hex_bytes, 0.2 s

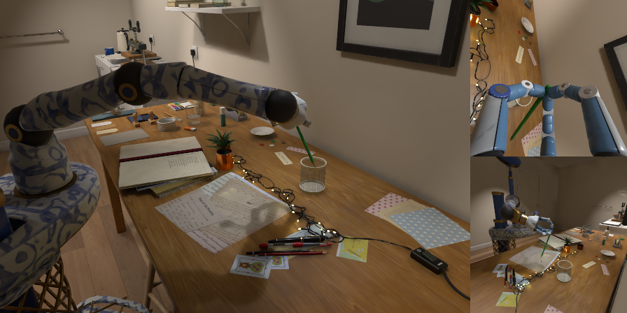R 157 321 975, 27 37 89, 88 -46 -8, 3, tips 0 -15 133, 6 3 134, -6 2 134. Camera 1349, -2 42 91, 100 4 0

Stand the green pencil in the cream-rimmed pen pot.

8668D79DA62C8C89D3FFF800800800800800800800800800
